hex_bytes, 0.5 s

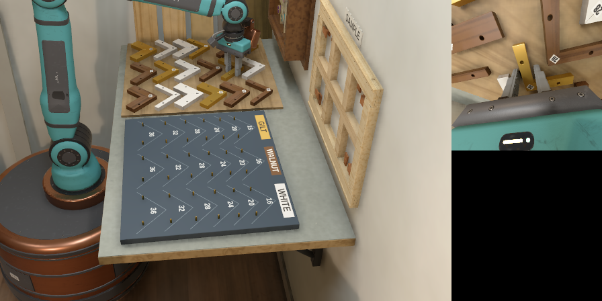R 27 921 1588, 0 100 0, -78 0 63, 30. Camera 946, 0 62 78, 100 0 0

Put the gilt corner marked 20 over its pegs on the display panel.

8087FE8017FC816800FFF
